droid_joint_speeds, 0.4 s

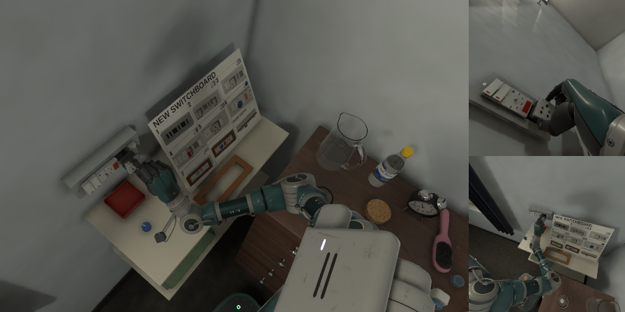R joints 35 28 -75 90 -97 -70 127, 591 3 203, 98 18 0, 0 0 100, 25, tips 14 19 124, 15 73 125, 6 45 62, -10 43 56, -22 42 50. Torso joints 900. Base. Camera 151 142 1011, 31 -40 -86, -66 -74 11

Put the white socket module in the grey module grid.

[0.03, -0.05, 0.01, -0.10, 0.01, 0.02, -0.01, 0.90, 0.000, 0.000, 0.000, 0.000, 0.000, 0.000, 0.000, 0.000, 0.000, 0.000, 0.000, 0.000, 0.000, 0.000, 0.000, 0.000, 0.000, 0.000, 0.000]
